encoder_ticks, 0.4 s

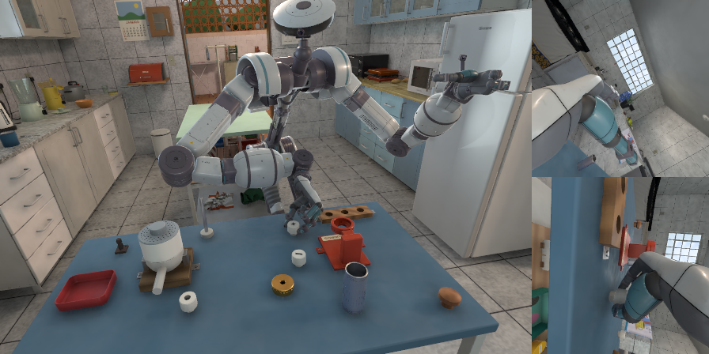R joints 68 59 -79 137 -15 -106 34, 546 -320 827, 24 -81 -53, 96 26 3, 18, tips 20 30 153, 23 82 154, 9 56 79. L joints 62 31 -10 115 83 -40 69, 737 104 1262, 1 -99 17, -100 -2 -8, 119, tips 21 13 152, 30 -130 154, 6 -130 154. Torso joints 420. Camera 1193 -757 1388, -80 42 -44, 49 87 -5
2824,2718,1155,3607,1880,840,2430,18,20,30,153,23,82,154,9,56,79,2749,2405,1938,3354,2996,1590,2828,119,21,13,152,30,-130,154,6,-130,154,420

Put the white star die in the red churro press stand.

2823,2717,1154,3606,1881,842,2431,3,23,44,150,25,68,151,9,56,79,2750,2405,1937,3353,2996,1590,2828,119,21,13,152,30,-130,154,6,-130,154,419
